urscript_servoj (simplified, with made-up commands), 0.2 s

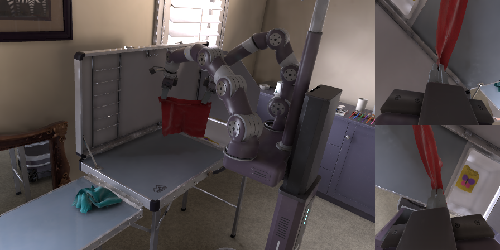R joints -8 -7 29 107 0 32 -26, 434 -135 1068, 31 5 -95, 54 -83 14, 2. L joints -20 41 8 58 1 56 -126, 604 -16 1071, 26 -12 -96, -54 81 -25, 2. Torso joints 713. Base. Camera -379 1268 1580, 50 -78 -37, -81 -57 11
right: servoj([-0.1431, -0.1140, 0.5074, 1.8702, 0.0072, 0.5527, -0.4612])
right: rq_move(249)
left: servoj([-0.3526, 0.7144, 0.1395, 1.0208, 0.0226, 0.9720, -2.1907])
left: rq_move(249)
set_torso([0.713])
set_base([0.000, 0.000, 0.0000])

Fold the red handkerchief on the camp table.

right: servoj([-0.1431, -0.1119, 0.5061, 1.8699, -0.0002, 0.5637, -0.4545])
right: rq_move(250)
left: servoj([-0.3503, 0.7158, 0.1408, 1.0199, 0.0087, 0.9618, -2.1825])
left: rq_move(243)
set_base([0.000, 0.000, 0.0001])
